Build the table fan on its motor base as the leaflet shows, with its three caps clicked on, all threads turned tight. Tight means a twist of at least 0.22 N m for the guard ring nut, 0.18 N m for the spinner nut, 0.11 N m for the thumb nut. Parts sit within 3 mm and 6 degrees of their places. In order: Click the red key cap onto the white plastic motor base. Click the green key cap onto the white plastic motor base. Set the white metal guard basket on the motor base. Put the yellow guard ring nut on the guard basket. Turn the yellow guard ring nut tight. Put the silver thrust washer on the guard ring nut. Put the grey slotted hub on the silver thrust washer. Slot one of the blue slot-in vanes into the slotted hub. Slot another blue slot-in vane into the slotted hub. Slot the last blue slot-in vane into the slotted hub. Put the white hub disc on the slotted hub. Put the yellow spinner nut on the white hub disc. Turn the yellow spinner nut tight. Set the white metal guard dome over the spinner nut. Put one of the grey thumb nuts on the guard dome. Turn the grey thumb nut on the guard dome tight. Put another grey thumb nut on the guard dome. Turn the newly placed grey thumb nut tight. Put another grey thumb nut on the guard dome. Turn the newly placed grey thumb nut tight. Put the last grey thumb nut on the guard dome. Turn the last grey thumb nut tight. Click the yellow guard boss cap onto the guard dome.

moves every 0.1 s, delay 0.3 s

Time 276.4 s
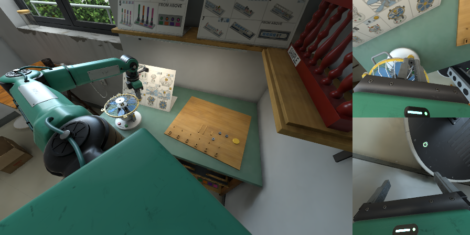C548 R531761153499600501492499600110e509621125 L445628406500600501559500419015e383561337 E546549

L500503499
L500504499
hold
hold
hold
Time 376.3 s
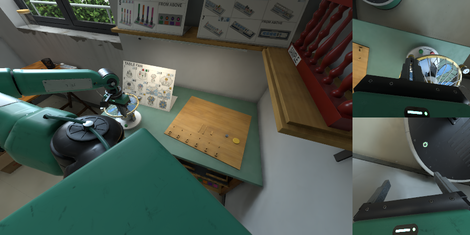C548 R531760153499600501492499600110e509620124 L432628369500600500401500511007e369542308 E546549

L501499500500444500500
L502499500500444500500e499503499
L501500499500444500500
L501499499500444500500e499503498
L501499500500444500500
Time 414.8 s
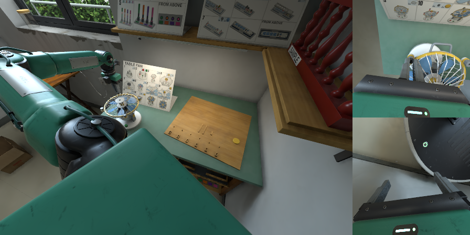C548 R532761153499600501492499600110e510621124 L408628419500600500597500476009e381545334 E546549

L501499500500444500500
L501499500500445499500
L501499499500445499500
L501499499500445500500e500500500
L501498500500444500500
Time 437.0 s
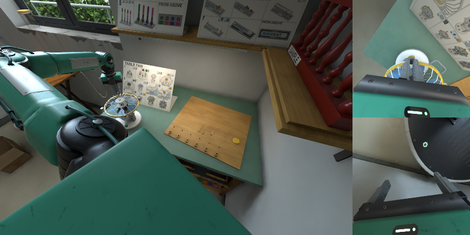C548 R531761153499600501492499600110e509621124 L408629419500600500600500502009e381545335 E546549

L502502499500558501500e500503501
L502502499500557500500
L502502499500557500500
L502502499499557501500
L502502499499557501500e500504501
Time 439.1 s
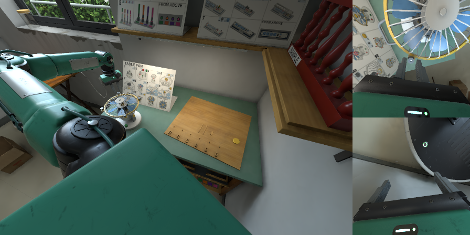C548 R532761153499600501492499600110e510621124 L408628419499600501429500430023e381546334 E546549

L501503500
L501504499500499500477
hold
hold
hold
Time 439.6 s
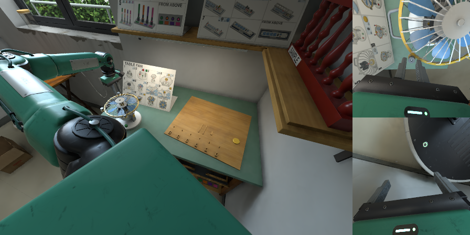C548 R532761153499600501492499600110e510621124 L407630420499600501446500416023e381546335 E546549

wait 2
L501500500500506500500
L501500500500513500500
L501500500500515500500
L501500500500514500500
L501500500500514500500e500504501
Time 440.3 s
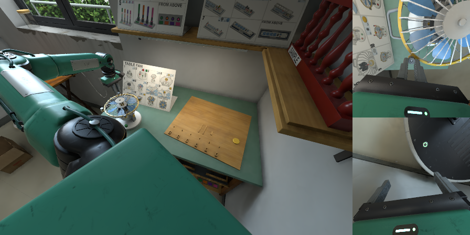C548 R531761153499600501492499600110e510621124 L407631420499600501442500419015e381546335 E546549

L501500500500515500500
L501500500500515500500
L501500500500514500500
L501500500500509500500
hold
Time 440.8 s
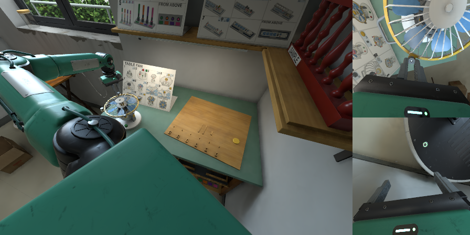C548 R531761153499600501492499600110e510621124 L407630420499600501422500438015e381547335 E546549

hold
L501500499500504500500
L501500500500509500500
L501500500500511500500
L501500500500511500500
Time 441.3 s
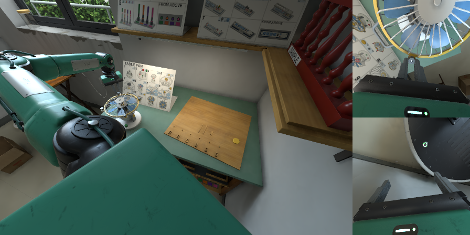C548 R531761153499600501492499600110e510621124 L407630420500600501415500447015e381547335 E546549

L501500500500511500500
L501500500500511500500
L501500500500511500500
L501500500500510500500
L501500499500506500500
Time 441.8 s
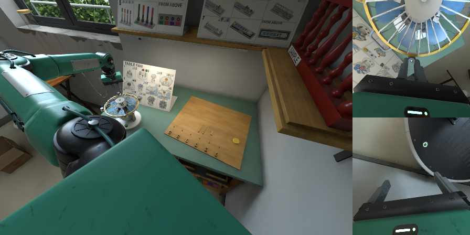C548 R531761153499600501492499600110e510621124 L407630421500600501406500465015e381547335 E546549

hold
hold
L501500499500505500500
L501500500500510500500
L501500500500511501500
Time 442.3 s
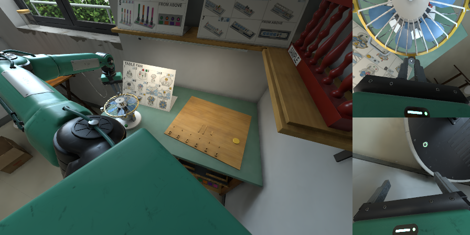C548 R531761153499600501492499600110e510621124 L408630421500600501403500476015e381547335 E546549

L501500500500511501500
L501500499500511500500e499503499
L501500499500511500500
L501500499500511500500
L502500499500510500500
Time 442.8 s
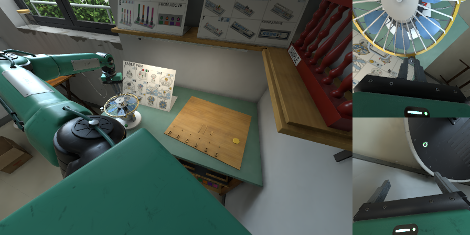C548 R531761153499600501492499600110e510621124 L408630421500600501400500494015e381547335 E546549

L501500499500506500500
L501500499500503500500
hold
hold
L501500499500504500500
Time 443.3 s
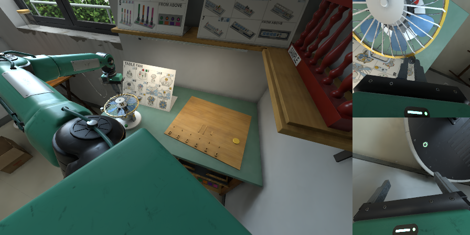C548 R531761153499600501492499600110e510621124 L408631421500600501400500509015e381548335 E546549

L501500499500508500500
L501500499500507500500
hold
hold
L501500499500500500510
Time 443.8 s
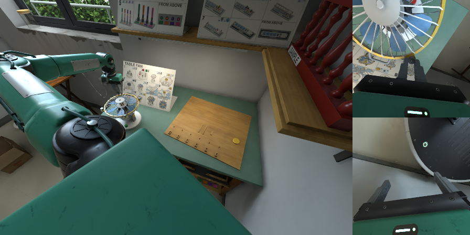C548 R531761153499600501492499600110e510621124 L408631421500600501401500517015e381548335 E546549

L501500499500500500508
hold
hold
hold
L501496500
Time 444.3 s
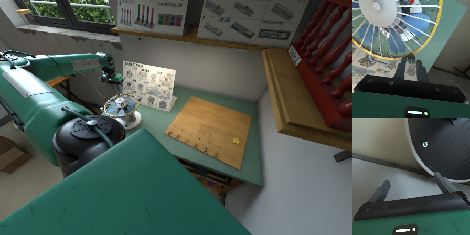C548 R532761153499600501492499600110e510621124 L408631420500600501402500518023e381548335 E546549

L501492500500499501500
L501492499500493500500
L500495498500485500500
L500497498500474500500
L501499498500465500500e499501498
L501499498500461500500
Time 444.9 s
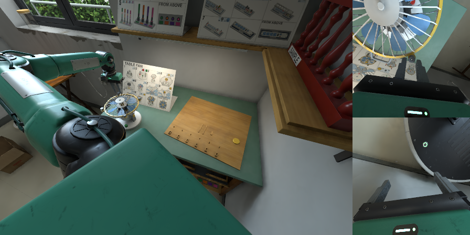C548 R532761153499600501492499600110e510621124 L408629420500600501401500511023e381547334 E546549

L500499498500463500500
L500499498500472500500
L501499498501481500500
L501499499501491500500
L501499499500497500500
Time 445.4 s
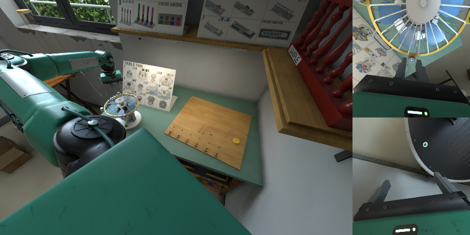C548 R532760153499600501492499600110e510621124 L408628420499600501413500450023e381546334 E546549

hold
hold
L499501502500503500500
L498503503500506500500
L499505502
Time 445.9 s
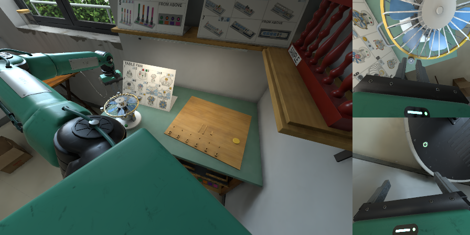C548 R532760153499600501492499600110e510621124 L408628419499600501420500439023e381546334 E546549

L500505501
L501502500
hold
L501499499500500500477
hold
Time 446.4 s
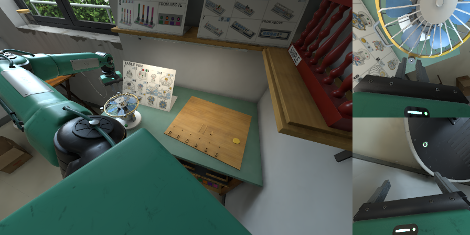C548 R532760153499600501492499600110e510621124 L407631420499600501417500444023e381547335 E546549

hold
hold
hold
hold
hold
hold
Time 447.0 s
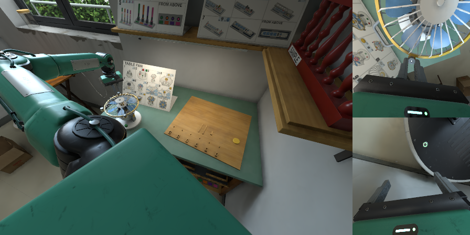C548 R532760153499600501492499600110e510621124 L407631420500600501417500444015e381547335 E546549

L501499499500506500500
L501499500500512500500
L501499500500515500500
L501499500500515500500e500504501
L501499500500515500500
L501499499500515500500
L501499499500515500500
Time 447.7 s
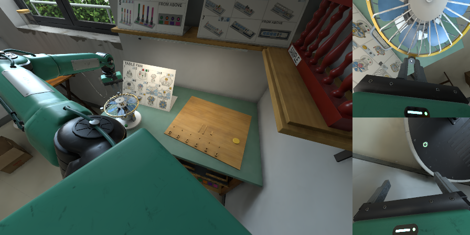C548 R531760153499600501492499600110e510621124 L407631421500600501408500461015e381547335 E546549

L501499499500514501500
L501499499500509501500
hold
hold
hold
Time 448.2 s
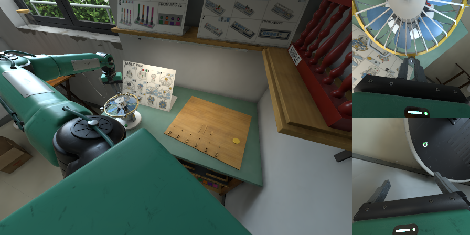C548 R531760153499600501492499600110e510621124 L408631421500600501401500483015e381547335 E546549

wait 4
L500500499500505500500
L501500499500508500500
L501499498500506500500
hold
hold
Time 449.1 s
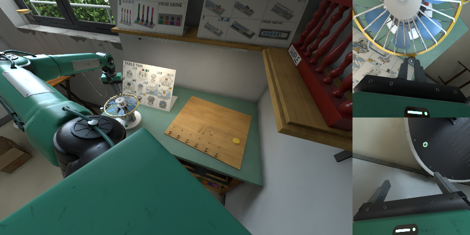C548 R531760153499600501492499600110e510621124 L408631421500600501401500489015e381547335 E546549

hold
L500499499500501500510
L500499499500501500507
hold
L501498499
L501497499
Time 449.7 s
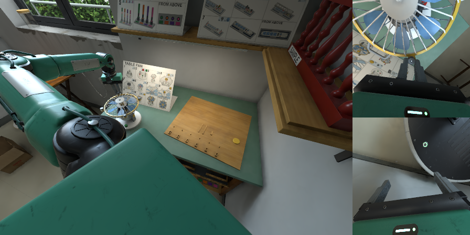C548 R532760153499600501492499600110e510621124 L408631420500600501400500491025e381547335 E546549

L501491499
L503483499
L513475495
L526473490500499500504e497501496
L542482484
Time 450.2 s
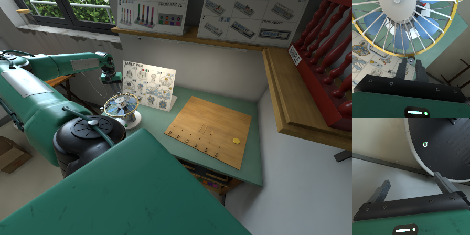C548 R532760153499600501492499600110e510621124 L408628420500600501400500491022e381547334 E546549

L554493480500500500503
L559500479
L560503479
L559506478
L559508478499500500504
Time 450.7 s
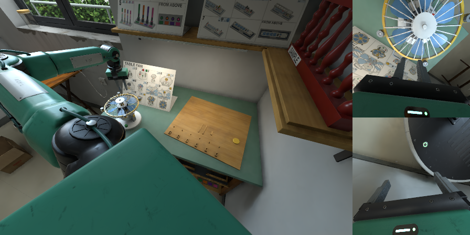C548 R532761153499600501492499600110e510621124 L427620413500600501400500491028e381547334 E546549

L559511478
L558513478
L558513478
L557513478500500499503
L558513478
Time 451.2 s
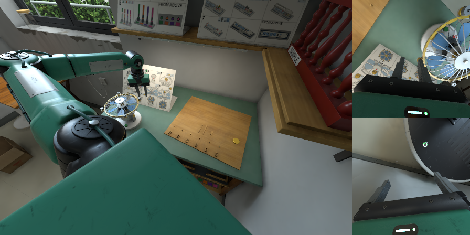C548 R531761153499600501492499600110e510621124 L459625401499600501400499491032e389551345 E546549

L558513478
L558513479
L558513478500500500503e540520527
L558513478e544517526
L558512479
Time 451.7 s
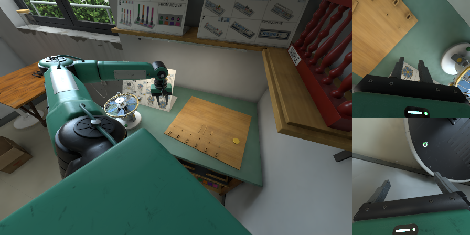C548 R531761153499600501492499600110e509621124 L490632389500600500400500491035e406562360 E546549

L557513478
L557513477500500500504
L557513478
L558513477
L557512478
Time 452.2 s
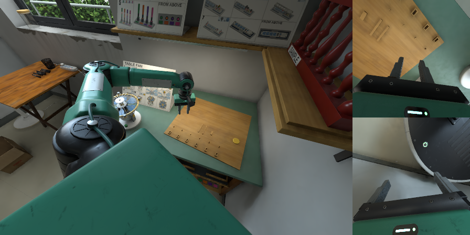C548 R531760153499600501492499600110e509621124 L521640378500600500400500491042e432573372 E546549

L556512478500500499503e556515503
L557513478e557512500
L557513477
L557512478
L556512478500500500503
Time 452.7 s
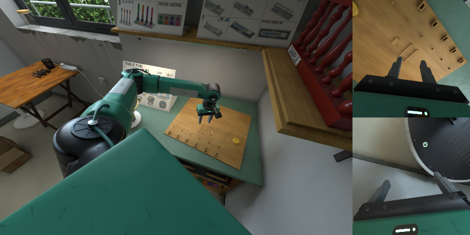C548 R531761153499600501492499600110e509621124 L552647366500600500400500491045e463582375 E546549

L556513478
L554513478
L546513482
L534514487
L519515492
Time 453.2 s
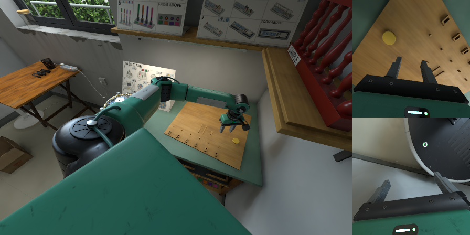C548 R531761153498600501492499600110e509621124 L583655354499600500400499491048e495589368 E546549

L507514497
L501508500
hold
L499500500
hold
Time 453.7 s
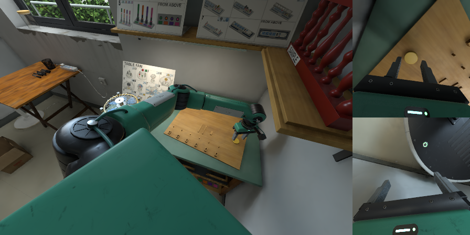C548 R531761153498600501492499600110e508621124 L596662349499600500400499491048e505592362 E546549

hold
hold
L498499500
hold
L498499500
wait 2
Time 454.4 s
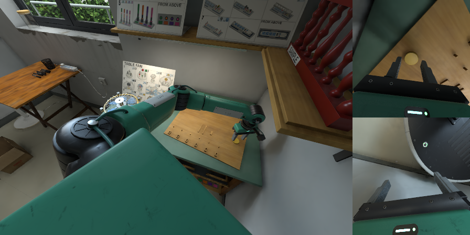C548 R531761153498600501492499600110e509621124 L596663350500600500400500491048e504592362 E546549

hold
L500506500
L500513500
L499515500
L499512500
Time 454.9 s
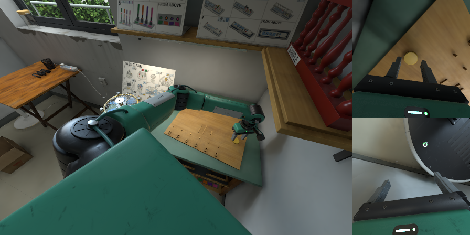C548 R531761153498600501492499600110e509621124 L596664350500600500400500491048e504593362 E546549

L499506500
hold
hold
L500499499500500499460
L500499500500500499460
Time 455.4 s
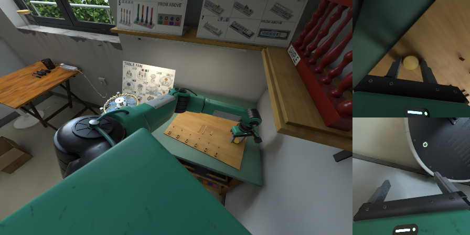C548 R531761153498600501492499600110e509621124 L595669350500600500400500491048e505595361 E546549

L499499500500500500460
hold
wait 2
L499491499
L497482500
L489473503
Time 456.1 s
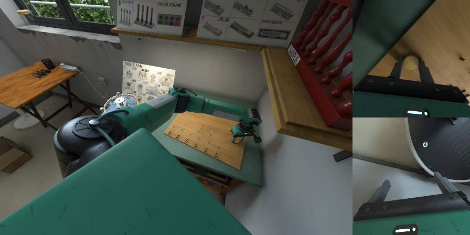C548 R531761153498600501492499600110e509621124 L595669350500600500400500491038e505595361 E546549

L476469506
L460474509
L447480512500500500500
L441484514
L441484514
